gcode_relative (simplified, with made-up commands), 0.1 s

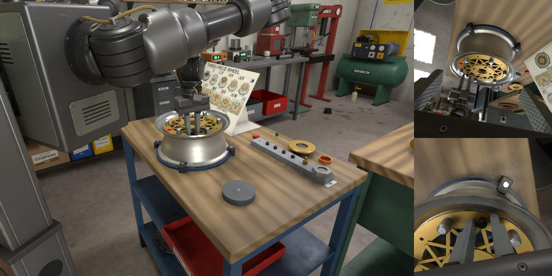R 376 -217 135, 0 0 -100, -82 57 0, 22. L 535 110 307, -21 -60 -77, 94 -33 0, 110. Base. Camera -295 -621 477, 80 42 -43, 46 -89 -1

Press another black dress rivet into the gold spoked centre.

T1 G91 G1 X1.1 Y-1.0 Z6.5
